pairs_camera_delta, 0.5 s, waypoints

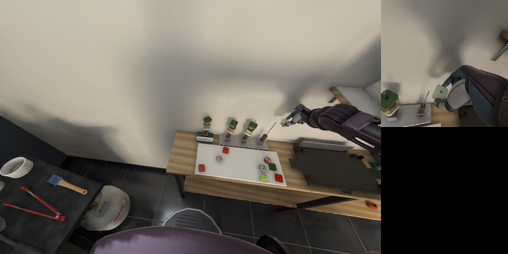R 414 -23 558, -25 40 88, 61 -64 47, 16, tips 13 19 104, 13 58 105, 6 38 53, -8 35 47, -18 35 43. Base. Head 8 52. Camera 650, 0 -62 -79

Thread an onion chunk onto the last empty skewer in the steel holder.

position x=-20 y=-9 z=+17 grip=-15 thumb thumb_x=+1 thumb_y=+9 thumb_z=-2 index index_x=+1 index_y=-9 index_z=-2 middle middle_x=+0 middle_y=+0 middle_z=+0 ring ring_x=+0 ring_y=+0 ring_z=+0 little little_x=+0 little_y=+0 little_z=+0 | base forward=+0 left=+0 turn_left=+0.0
